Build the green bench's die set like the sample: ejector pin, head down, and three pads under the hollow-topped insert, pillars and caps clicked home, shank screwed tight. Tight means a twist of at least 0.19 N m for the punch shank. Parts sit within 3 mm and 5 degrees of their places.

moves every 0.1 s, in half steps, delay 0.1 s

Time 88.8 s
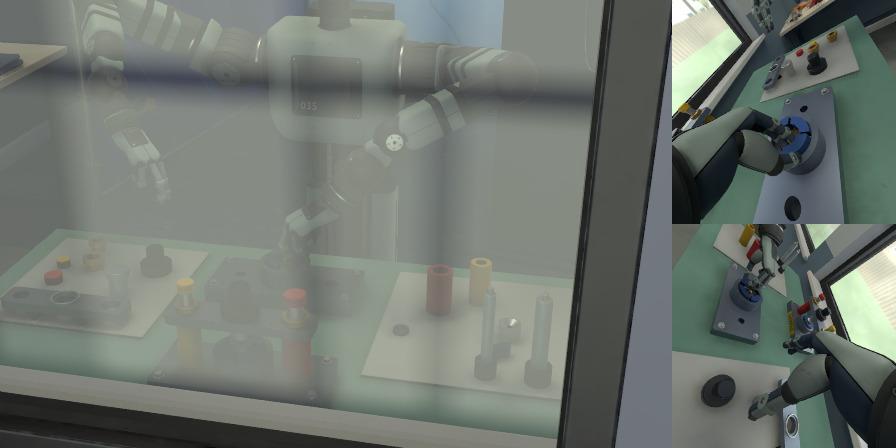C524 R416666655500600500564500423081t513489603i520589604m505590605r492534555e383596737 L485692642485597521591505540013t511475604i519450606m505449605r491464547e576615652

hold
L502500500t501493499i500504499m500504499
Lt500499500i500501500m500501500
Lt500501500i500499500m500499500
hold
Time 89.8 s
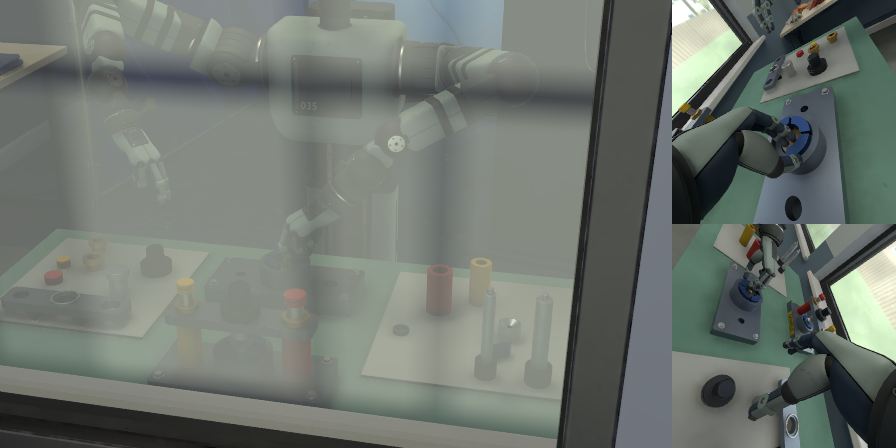C524 R416666655500600500564500423081t513489603i520589604m505590605r492534555e383596737 L485692642485597521591505540021t511478604i520446606m505444606r491464547e576615652

Lt501500501r500501504
Lr500501504
Lt501499500r500501505
hold
Lr500501504
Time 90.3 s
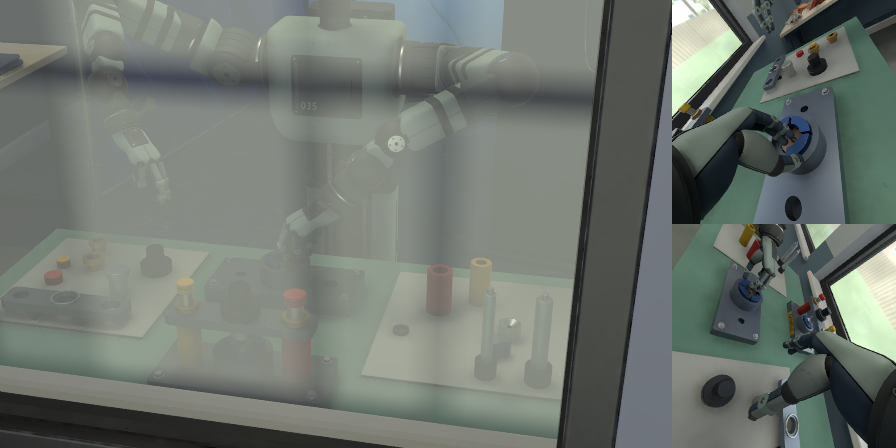C524 R416666655500600500564500423081t513489603i520589604m505590605r492534555e383596737 L485692642485597521591505540022t512478605i520443606m505443606r491466553e576615652

hold
L502492502t500503500i500497500m500498500
L502478502t500506500i500494500m500494500
L504460503500498500500t500508500i500493500m500493500
L506440501500492498500
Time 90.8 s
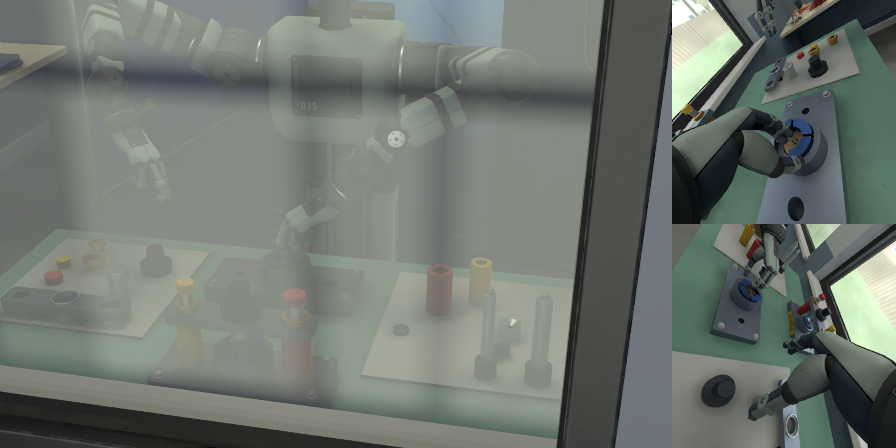C524 R416666655500600500564500423081t513489603i520589604m505590605r492534555e383596737 L485687642485597521591505541033t512483605i520438606m505438606r491466556e577612653

L513420496498484498500e517458519
L522406487496478497500e527452526
L533404481496474497500e530450533
L542406474497472495500e531452537
L551412467497470495500
